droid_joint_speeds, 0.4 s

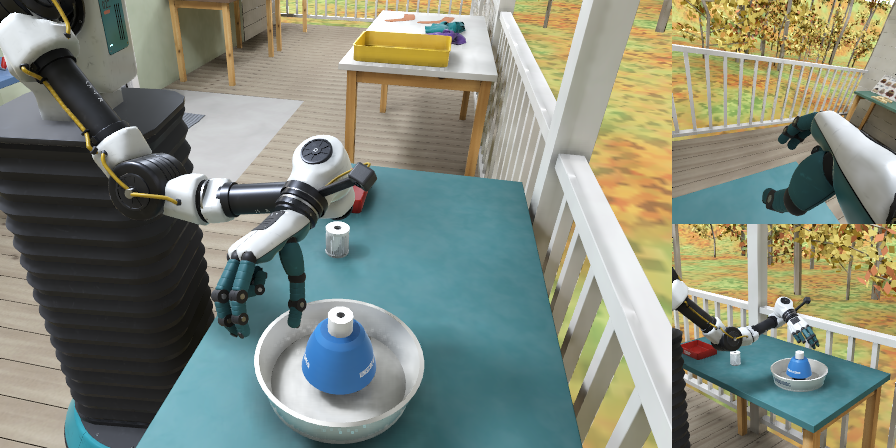R joints 35 17 65 -50 -110 120, 458 -533 224, 10 -56 -82, -73 -60 32, 60, tips 15 10 124, 24 85 125, 6 86 125, -10 40 66, -21 39 60. Torso joints 413. Base. Camera 564 -977 642, -5 85 -53, 100 8 2

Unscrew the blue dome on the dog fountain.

[0.13, -0.14, 0.03, 0.30, -0.05, -0.50, 0.35, 0.000, 0.000, 0.000, 0.000, 0.000, 0.000, 0.000, 0.000, 0.000, 0.000, 0.000, 0.000, 0.000, 0.000, 0.000, 0.000, 0.000, 0.000, 0.000]
